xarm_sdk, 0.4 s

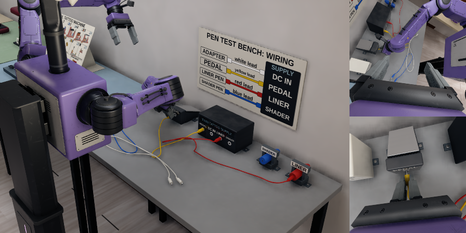R 602 79 52, 50 3 -87, 4 -100 -1, 12. L 468 208 407, -11 -66 -74, -97 -11 24, 94. Base. Camera -532 -1237 1023, 58 65 -49, 75 -66 0
right.set_servo_cartesian([602.2, 79.4, 52.0, -179.4, -30.1, 1.8])
right.set_gripper_position(113)
left.set_servo_cartesian([468.4, 207.7, 406.6, 162.3, -38.9, -72.4])
left.set_gripper_position(850)
base.move(0.0, 0.0, 0.0)

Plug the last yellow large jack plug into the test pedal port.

right.set_servo_cartesian([616.4, 79.2, 52.1, -179.7, -30.4, 2.0])
right.set_gripper_position(5)
left.set_servo_cartesian([469.3, 207.6, 406.3, 162.3, -38.9, -72.4])
base.move(0.1, 0.0, 0.0)
